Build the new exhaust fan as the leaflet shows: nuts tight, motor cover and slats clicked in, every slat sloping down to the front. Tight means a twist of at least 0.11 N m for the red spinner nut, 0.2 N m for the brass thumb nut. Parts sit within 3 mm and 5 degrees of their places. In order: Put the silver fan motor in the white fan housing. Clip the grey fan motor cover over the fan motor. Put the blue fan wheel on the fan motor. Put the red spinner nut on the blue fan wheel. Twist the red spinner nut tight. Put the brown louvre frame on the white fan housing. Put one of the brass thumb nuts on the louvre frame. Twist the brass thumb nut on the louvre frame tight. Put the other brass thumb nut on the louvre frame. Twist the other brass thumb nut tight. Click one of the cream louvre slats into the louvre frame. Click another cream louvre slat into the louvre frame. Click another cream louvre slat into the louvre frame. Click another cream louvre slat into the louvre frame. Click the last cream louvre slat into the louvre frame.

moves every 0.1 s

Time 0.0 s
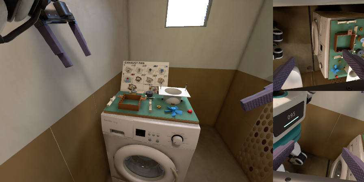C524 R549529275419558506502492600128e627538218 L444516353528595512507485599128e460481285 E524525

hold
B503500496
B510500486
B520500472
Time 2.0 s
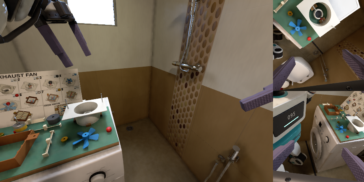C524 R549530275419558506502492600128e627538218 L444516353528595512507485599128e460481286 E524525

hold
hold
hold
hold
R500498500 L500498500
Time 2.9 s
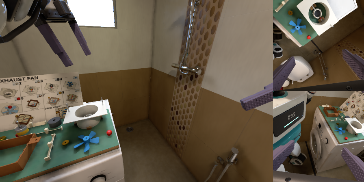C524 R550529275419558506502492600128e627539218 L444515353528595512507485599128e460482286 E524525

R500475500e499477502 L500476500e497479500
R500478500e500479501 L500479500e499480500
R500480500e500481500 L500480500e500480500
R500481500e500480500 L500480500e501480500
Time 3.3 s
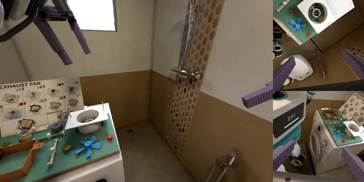C524 R550528275419558506502492600128e626539218 L444514353528595512507485599128e459482286 E524525

R500480500e500479500 L500479500e500479500
R500480500e500479499 L500480500e501479500
R500479500e500479500 L500480500e500479500
R500479500e500480500 L500480500e500480500
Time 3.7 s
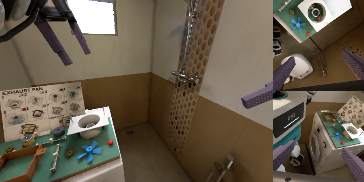C524 R550528275419558506502492600128e627539218 L444514353528595512507485599128e459482286 E524525

R500480500e500480500 L500480500e500480500
R500484500e501482498 L500483500e502480499
R500489500e501486497 L500489500e504483499
hold
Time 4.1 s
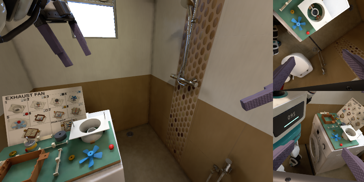C524 R550530275419558506502491600128e627539218 L444515353528595512507485599128e460482285 E524525

hold
hold
hold
hold
E503501
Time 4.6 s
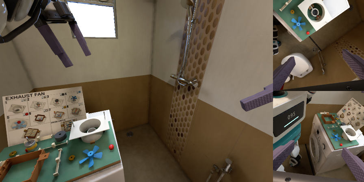C524 R550529275419558506502492600128e627538218 L444515353528595512507485599128e460481285 E524525

E521506
E551514
E584523
E607530
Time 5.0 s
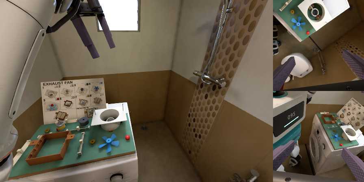C528 R560528262423558525525492597128e621537189 L475514363530595506529485594128e475479293 E537528

E614532
E603529
E574521
hold
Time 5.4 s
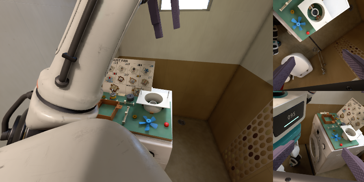C535 R569525235439558554562492578128e596534143 L532511362530595493565485575128e504477298 E561535

hold
hold
hold
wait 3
L499500501
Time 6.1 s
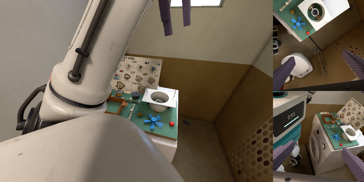C535 R569525233441558556564492576128e593534140 L537511360530595492568485572128e506476298 E563536

L495498505502498502500
L488494513506496505500
L479489521509494509500
L469484527513491512500e504503507
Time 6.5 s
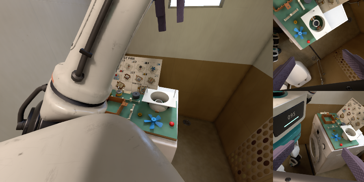C535 R569525233441558556564492576128e593534140 L530507367520598503564484576128e506477299 E563536

L461478532516489516500e505505507
L455470532519487520500e504506509
L450462530521484523500e504507510
L449454525522483526500e505507510
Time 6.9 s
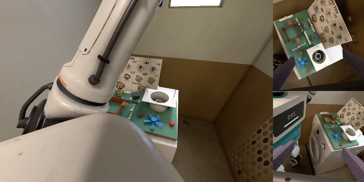C535 R569525233441558556564492576128e593534140 L509493380486594532552479583128e508479303 E563536

L451445518523483528500e505507510
L457440510524482530500e506508509
L466437501523482531500e506509509
L476437493522483531500e506509509
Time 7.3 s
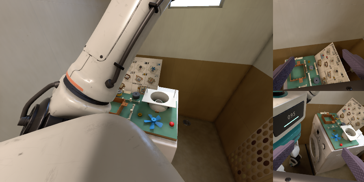C535 R569525233441558556564492576128e593534140 L492467383439562549541471587128e509483307 E563536

L486442488520485529500e506509508
L496448485517487527500e505508507
L503456485515489524500e505506506
L506466486512491519500e504506505
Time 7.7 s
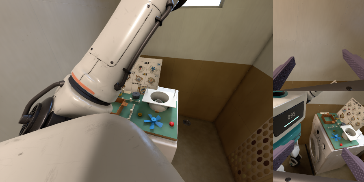C535 R569525233441558556564492576128e593534140 L491446377414522546537465586128e511485310 E563536

L507476489508494514500
L505486494505496509500
L503494498
hold
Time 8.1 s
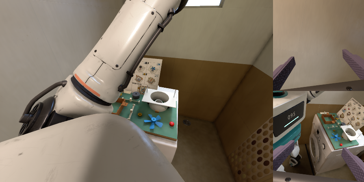C535 R569525233441558556564492576128e593534140 L493441374410510543537463585128e512487311 E563536

hold
hold
hold
L498500500500499500500
L494500501500496502500
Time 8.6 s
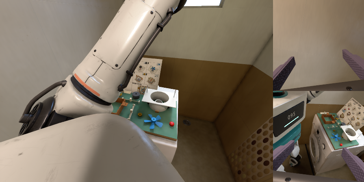C535 R569525233441558556564492576128e593534140 L492441374410509542536463586128e512487312 E563536

L487500503500492504500
L480501504499488506500e499509514
L474501503499484508500e500513518
L471500501499479511500e496517523
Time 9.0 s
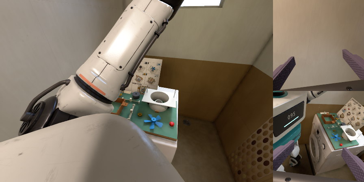C535 R569525233441558556564492576128e593534140 L483441375402500522521467592128e511490318 E563536

L470498497499475515500e494519528
L472495493499471518500e491523531
L478493488499468521500e489527534
L488491484499465524500e485531534
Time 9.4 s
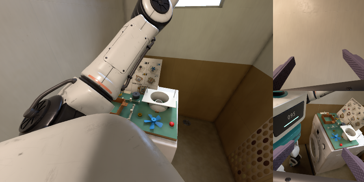C535 R569525233441558556564492576128e593534140 L472438371407472478487470594128e507500331 E563536

L501491481499462527500e481534534
L518492481499460529500e475536532
L535498484500458532500
L552507490502457535500
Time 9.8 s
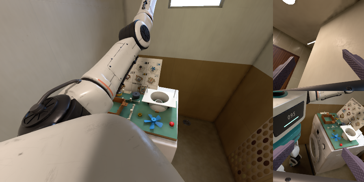C535 R569525233441558556564492576128e593534140 L482437364457439434450455574128e497515345 E563536

L566521500503457538500
L574538512504458540500
L576558524505459542500
L570578535507460543500e450531513
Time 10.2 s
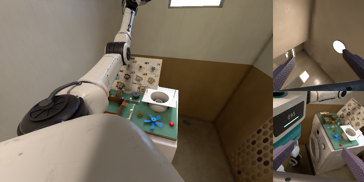C535 R569525233441558556564492576128e593534140 L514456371541443429454420537128e480531354 E563536

L558596545509463544500e447522507
L539610551509467545500e448517502
L518618552509470545500e449513499
L495621551510474545500e453508495
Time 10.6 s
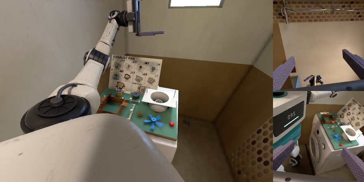C535 R569525233441558556564492576128e593534140 L528505393591498458504401513128e457539355 E563536

L474618546509478544500e457503492
L457609539508482541500e460499490
L444597532507485538500
L437582524506488535500
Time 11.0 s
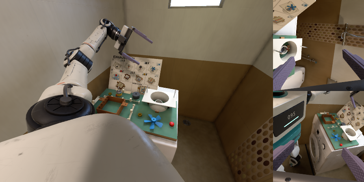C535 R569525233441558556564492576128e593534140 L507551409582555484557418511128e440539351 E563536

L435567517505491532500
L439553511503494527500
L447540507502495522500
L458528504501496517500
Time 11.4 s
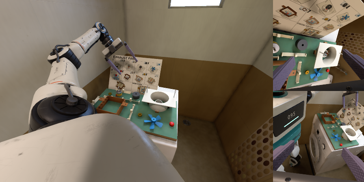C535 R569525233441558556564492576128e593534140 L482572413557582494582444515128e430536346 E563536

L471518501501498512500e492498496
L484509500501499507500
hold
hold
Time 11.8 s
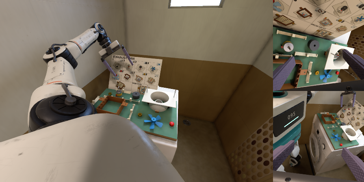C535 R569525233441558556564492576128e593534140 L476575413550586495586451515128e428535345 E563536

L499502500500500501460
L497506500500500504460
L492513499500500510460
L487521498501499517500
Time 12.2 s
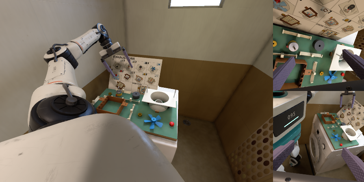C535 R569525233441558556564492576128e593534140 L474579413541591495591461516128e428535345 E563536

L482528498502499522500
L479531497503499525500
L481529498502499523500
L485525499502499518500
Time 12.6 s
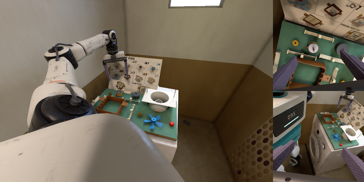C535 R569525233441558556564492576128e593534140 L466592412507600499598493516105e428534345 E563536

L491524499501499511460
L496523499500499505462
L499518499500500501500
L500511499
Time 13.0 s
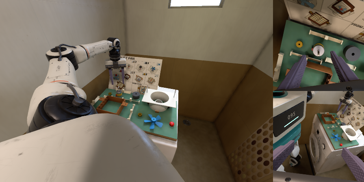C535 R569525233441558556564492576128e593534140 L464601412500600499599500517056e429535346 E563536

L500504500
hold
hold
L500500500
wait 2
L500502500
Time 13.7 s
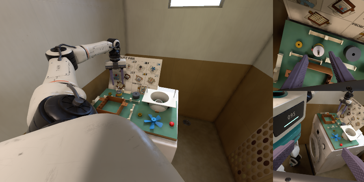C535 R569525233441558556564492576128e593534140 L464602412500600499599500517056e429535346 E563536

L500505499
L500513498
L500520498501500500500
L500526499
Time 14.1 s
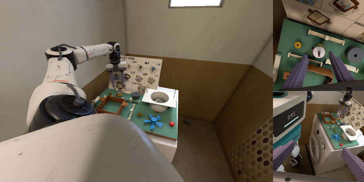C535 R569525233441558556564492576128e593534140 L464607411500600500599500517056e428534345 E563536

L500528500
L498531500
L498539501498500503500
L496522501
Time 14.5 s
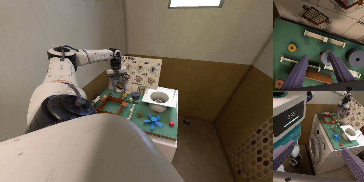C535 R569525233441558556564491576128e593534140 L466615412503600501598497517057e429535346 E563536

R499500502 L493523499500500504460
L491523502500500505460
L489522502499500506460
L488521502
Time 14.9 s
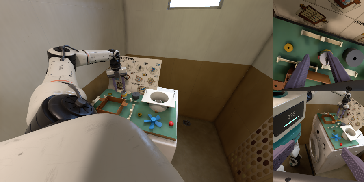C535 R569525233441558556564491576128e593534141 L467615413508600502598492518038e428535347 E563536

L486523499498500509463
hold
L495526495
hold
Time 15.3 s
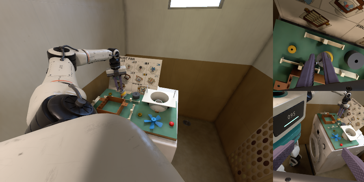C535 R569525233441558556564491576128e593534141 L466614414506600503598493519018e428535347 E563536

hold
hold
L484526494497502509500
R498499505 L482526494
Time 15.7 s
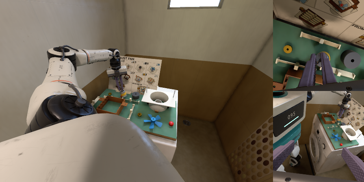C535 R569525233441558556564491576128e593534141 L468614414509600503598491519013e428535347 E563536

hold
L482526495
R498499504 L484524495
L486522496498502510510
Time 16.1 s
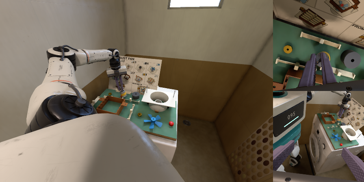C535 R569525233441558556564491576128e593534141 L468614414509600503598491519013e428535347 E563536

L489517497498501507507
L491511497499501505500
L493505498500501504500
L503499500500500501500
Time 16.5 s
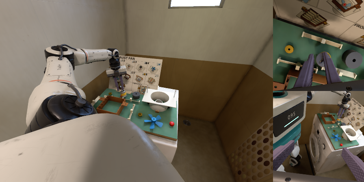C535 R569525233441558556564491576128e593534140 L468614412509600503598490519024e428534345 E563536

L503498501500500501500
L502497501500500501536
L500497500
L500496500
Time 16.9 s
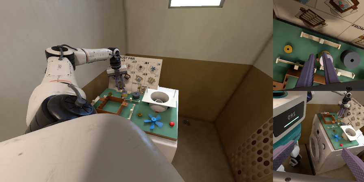C535 R569525233441558556564492576128e593534140 L468613412509600503598491519026e428534345 E563536

L502492499
L504487497500500502500
L506485495499500503500
L509485493499500504500
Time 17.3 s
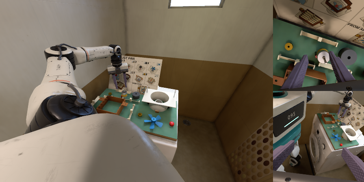C535 R569525233441558556564492576128e593534140 L470608411506600502598493519056e428534345 E563536

L510487492499500505500
L510489492498500504500
L507493495499500503500
L503497497
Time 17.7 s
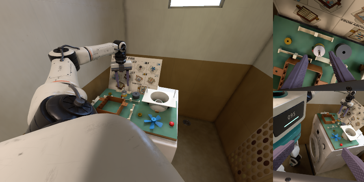C535 R569525233441558556564492576128e593534140 L474603408500600501598500519056e430536347 E563536

hold
L500500500499500500500
hold
hold
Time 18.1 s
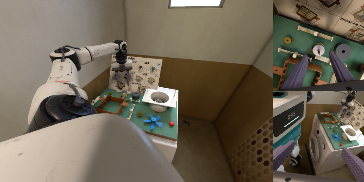C535 R569525233441558556564492576128e593534140 L474603408500600500598500519056e431536347 E563536

L500504501
L500509501500499500500
L501519501500498500500
L501528501500498500500
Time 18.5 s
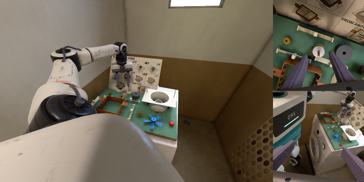C535 R569525233441558556564492576128e593534140 L474607408500600500598500521056e431537347 E563536

L500532501
L500530501
L500521500
L500512500
